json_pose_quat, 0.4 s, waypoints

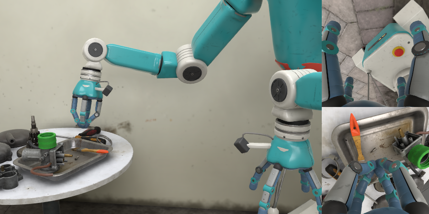R 426 -604 108, 26 8 -96, 78 -61 16, 0, tips 0 -5 123, 7 0 123, 0 5 121, -9 0 123. L 288 -40 67, 0 1 -100, 0 -100 -1, 126, tips 0 73 123, 73 0 123, 0 -73 123, -73 0 123. Camera 831 261 396, -60 -76 -25, -78 62 0
{"right": {"position": [0.426, -0.604, 0.108], "rotation": [0.022, 0.887, 0.441, 0.136], "gripper": 0.000, "thumb": [0.000, -0.005, 0.123], "index": [0.007, 0.000, 0.123], "middle": [0.000, 0.005, 0.121], "ring": [-0.009, 0.000, 0.123]}, "left": {"position": [0.288, -0.040, 0.067], "rotation": [0.003, -1.000, -0.001, 0.001], "gripper": 0.126, "thumb": [0.000, 0.073, 0.123], "index": [0.073, 0.000, 0.123], "middle": [0.000, -0.073, 0.123], "ring": [-0.073, 0.000, 0.123]}}

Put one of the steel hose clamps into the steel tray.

{"right": {"position": [0.461, -0.578, 0.062], "rotation": [0.064, 0.874, 0.463, 0.134], "thumb": [0.000, 0.004, 0.117], "index": [-0.007, 0.000, 0.115], "middle": [0.000, -0.006, 0.114], "ring": [0.007, 0.000, 0.114]}}
